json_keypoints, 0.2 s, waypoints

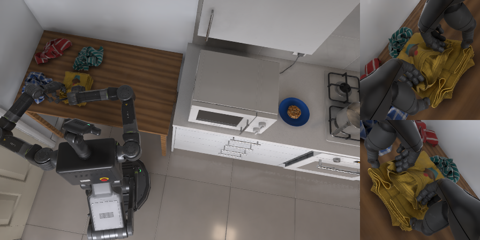R 507 127 846, 0 0 -100, 99 17 0, 37, tips 15 20 124, 21 73 125, 4 73 125, -12 73 122, -27 75 109. L 540 245 847, 1 0 -100, -76 65 0, 37, tips 15 -21 124, 21 -73 125, 4 -73 126, -13 -73 122, -28 -75 109. Base. Camera -274 -377 2441, 33 -8 -94, -11 -99 5
{"right": {"points": [507.0, 127.3, 966.4, 478.6, 122.3, 846.4, 535.1, 131.8, 846.3], "thumb": [14.9, 20.5, 124.0], "index": [20.9, 72.9, 125.2], "middle": [3.9, 72.7, 125.1], "ring": [-12.3, 73.1, 121.8], "little": [-27.5, 75.4, 109.3]}, "left": {"points": [539.5, 245.2, 967.2, 518.4, 264.0, 847.1, 561.9, 226.8, 847.3], "thumb": [14.8, -20.9, 124.2], "index": [21.1, -73.3, 125.5], "middle": [4.3, -73.0, 125.6], "ring": [-12.6, -73.5, 121.8], "little": [-27.5, -75.2, 108.8]}, "base": [0.0, 0.0, 0.000]}

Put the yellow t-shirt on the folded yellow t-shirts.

{"right": {"points": [506.8, 127.1, 965.7, 478.5, 122.2, 845.8, 534.3, 131.5, 845.6], "thumb": [14.9, 21.9, 124.0], "index": [20.9, 72.0, 125.2], "middle": [3.9, 71.8, 125.2], "ring": [-12.3, 71.6, 121.8], "little": [-27.5, 74.5, 109.3]}, "left": {"points": [539.7, 245.7, 966.0, 518.8, 264.2, 846.0, 561.4, 227.7, 846.0], "thumb": [14.8, -22.3, 124.2], "index": [21.1, -71.8, 125.5], "middle": [4.3, -71.5, 125.6], "ring": [-12.6, -72.0, 121.8], "little": [-27.5, -73.8, 108.8]}, "base": [-0.1, 0.0, 0.000]}
